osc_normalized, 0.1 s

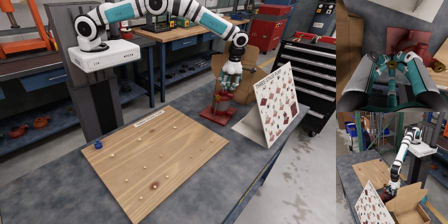R 613 466 146, 0 0 -100, -62 -78 0, 22, tips 0 -18 146, 18 -6 146, 11 16 146, -12 16 147, -18 -6 146. Base. Camera 1030 -377 609, -59 56 -59, 68 73 1

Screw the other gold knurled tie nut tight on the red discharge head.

[-0.001, 0.002, 0.000, -0.001, 0.001, 0.004, 0.90, 0.000, -0.038, 0.019, 0.044, -0.028, 0.025, 0.025, 0.041, 0.025, -0.028, 0.044, 0.031, -0.050, -0.022, 0.028, 0.000, 0.000, 0.000]
